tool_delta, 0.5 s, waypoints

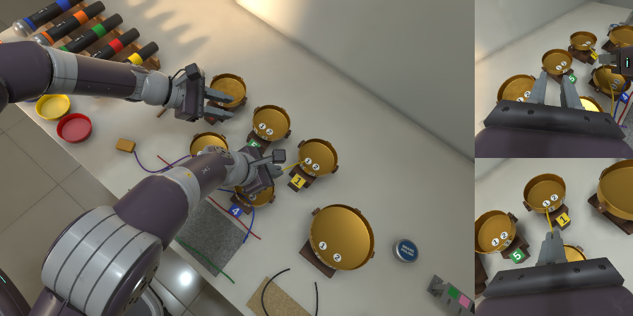R 156 661 255, 68 70 24, 34 0 -94, 2. L 33 607 397, 88 47 10, -1 22 -98, 30. Camera 749, 9 91 40, 100 -10 0

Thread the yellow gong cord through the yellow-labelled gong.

R510499514500500501498 L500499500
